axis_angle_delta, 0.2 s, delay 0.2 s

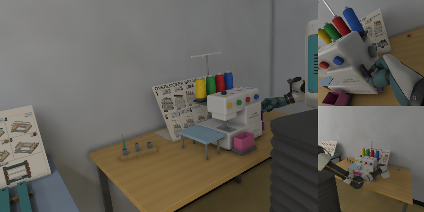R 598 -237 869, -8 88 -47, 100 10 0, 1, tips 16 35 124, 16 57 126, 6 44 67, -10 42 59, -21 41 54. Base. Camera -447 677 1277, 93 -28 -25, -31 -94 -10

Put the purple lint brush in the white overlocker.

position: 0.0 -0.3 -0.7; rotation: 0.52 -0.86 -0.01 1.4; gripper: 0.0; thumb: 0.0 0.6 -0.2; index: 0.1 -0.6 -0.3; middle: 0.0 0.0 0.0; ring: 0.0 0.0 0.0; little: 0.0 0.0 0.0
base: 0.0 0.0 0.0
